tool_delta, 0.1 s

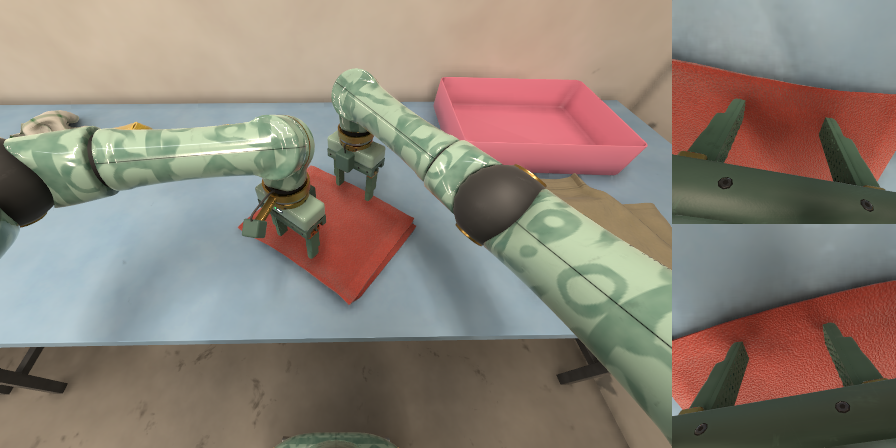R 42 447 457, 2 100 -1, 78 -3 -63, 71. L -73 431 300, 0 100 0, -77 0 63, 70. Base. Head 0 52. Camera 484, 0 79 62, 100 0 0

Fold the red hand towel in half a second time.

R499498507500500500500 L500500507500500500500 B500500500 E500499
